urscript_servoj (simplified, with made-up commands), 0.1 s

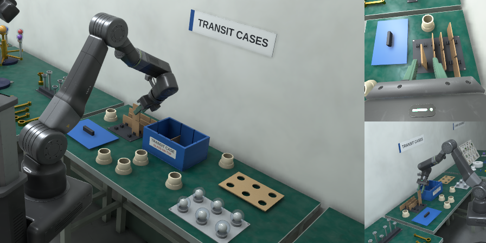R joints 18 44 73 44 70 -108, 608 -74 934, 20 61 -76, 95 -32 0, 36. Torso joints 428. Base. Camera -907 -827 1729, 84 31 -44, 39 -91 11
servoj([0.3096, 0.7697, 1.2681, 0.7619, 1.2144, -1.8772])
rq_move(172)
set_torso([0.428])
set_base([0.000, 0.000, 0.0000])

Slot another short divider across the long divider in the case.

servoj([0.2910, 0.7590, 1.2742, 0.7194, 1.1901, -1.8475])
